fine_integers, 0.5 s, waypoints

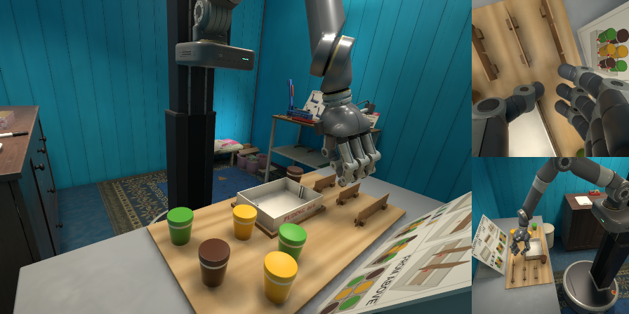R 684 0 135, 25 24 -94, 90 -43 12, 15, tips 0 -20 175, 30 18 178, 0 18 178, -30 18 178. Base. Camera 880 -559 341, -70 63 -34, 65 76 8
68380,-14,13512,-25388,-16426,-5281,1549,0,-2030,17516,3034,1849,17818,0,1849,17818,-3034,1849,17818,0,0,0

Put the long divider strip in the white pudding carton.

73780,7775,9197,-22206,-20983,-3370,1643,0,-2095,17536,3034,1901,17792,0,1901,17792,-3034,1901,17792,14,0,1
